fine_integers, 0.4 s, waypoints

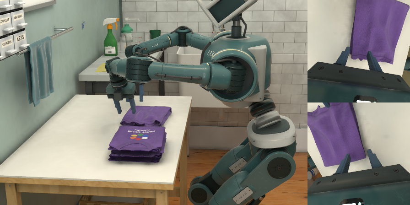R 457 -174 821, -4 29 -95, 98 -16 -9, 52. L 463 -20 819, -13 -28 -95, -98 17 8, 52. Base. Camera 89 1783 1406, 14 -95 -29, -99 -14 -2
45673,-17354,82140,-22053,-18452,-2305,5169,46331,-2005,81885,18471,-21661,1921,5178,0,0,0

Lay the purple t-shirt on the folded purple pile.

45762,-16833,78415,-21227,-19072,-2330,5169,47206,-2424,78427,19123,-20783,1831,5178,-1,-3,-1
